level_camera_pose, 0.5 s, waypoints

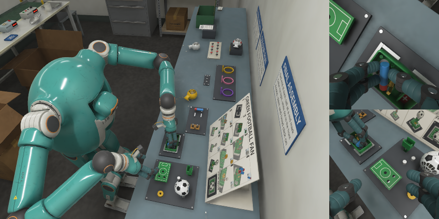R -110 783 455, 51 77 39, 60 1 -80, 68, tips 0 -43 146, 12 42 146, -12 42 146. L -21 894 635, 2 96 -28, -35 27 90, 9, tips 0 14 145, 12 -13 146, -12 -12 146. Base. Camera 936, -4 72 70, 100 6 0
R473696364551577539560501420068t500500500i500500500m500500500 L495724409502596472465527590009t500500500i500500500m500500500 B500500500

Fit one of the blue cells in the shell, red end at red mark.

L495721409502596472465527590000t500495498i500505499m500504499
